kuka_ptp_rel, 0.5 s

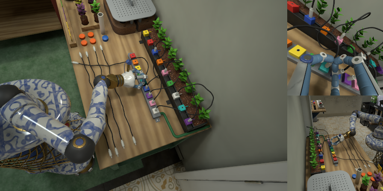R joints 58 85 72 128 9 -63 6, 637 26 93, 93 6 -37, 9 -99 6, 1, tips 0 -12 133, 1 2 133, -9 5 132. Torso joints 505. Base. Camera 379 -404 929, 23 36 -90, 93 -35 9

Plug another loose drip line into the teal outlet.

PTP_REL {A1 0.33, A2 -1.33, A3 1.04, A4 0.44, A5 1.58, A6 0.26, A7 -0.13}
GRIP(0.0)
SET_thumb({thumb_x 0.0, thumb_y -10.3, thumb_z 8.3})
SET_index({index_x 11.9, index_y 6.1, index_z 14.3})
SET_middle({middle_x -13.1, middle_y 6.9, middle_z 13.1})
